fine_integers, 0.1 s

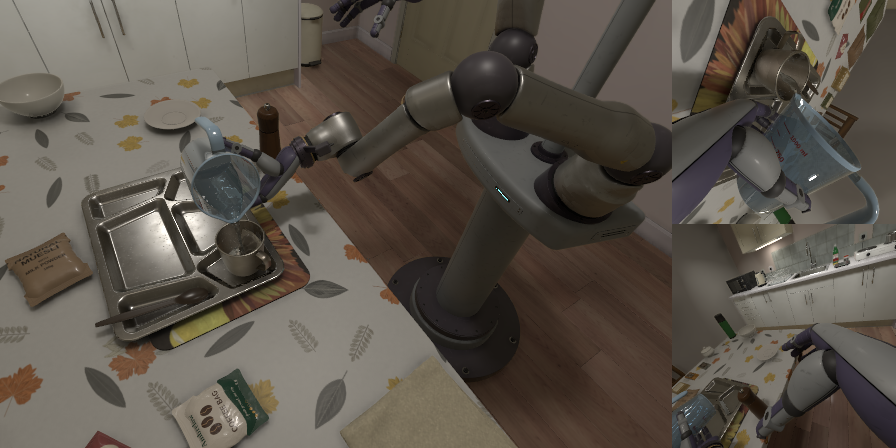R 455 -194 1076, 73 31 -61, 37 -93 -3, 106, tips 16 -12 136, 28 115 137, 6 116 138, -18 116 134. L 769 30 892, 95 -7 29, -29 -35 89, 106, tips 16 10 136, 29 -119 134, 6 -113 138, -17 -111 134. Camera 737 618 1379, -22 -64 -74, -96 26 7
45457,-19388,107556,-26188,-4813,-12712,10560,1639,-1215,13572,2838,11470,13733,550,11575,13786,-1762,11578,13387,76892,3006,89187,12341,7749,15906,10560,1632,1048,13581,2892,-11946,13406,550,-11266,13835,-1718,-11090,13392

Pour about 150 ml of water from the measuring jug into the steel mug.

45453,-19366,107571,-26185,-4822,-12715,10560,1639,-1214,13572,2838,11469,13733,550,11575,13786,-1762,11577,13388,76977,3203,89497,12082,7944,15749,9517,1935,-2955,13882,2705,-9369,13967,550,-9483,13846,-1817,-11080,13396
